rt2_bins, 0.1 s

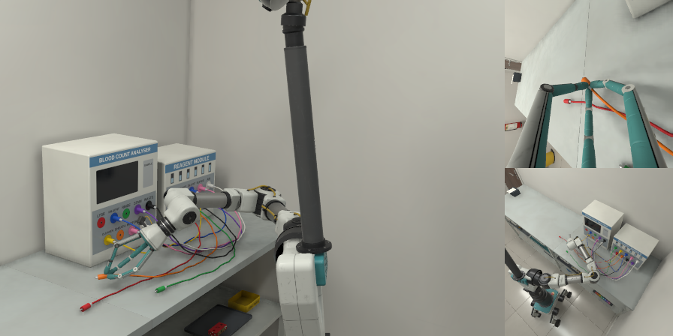R 640 -153 948, 67 42 -61, -52 -33 -79, 5, tips 0 -7 198, 8 4 199, -8 4 199. Base. Camera -2 1280 1660, 15 -96 -23, -98 -17 6

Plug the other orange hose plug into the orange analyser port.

0 128 128 131 128 128 128 255 128 128 128 128 128 128 128 128 128 128 128 128
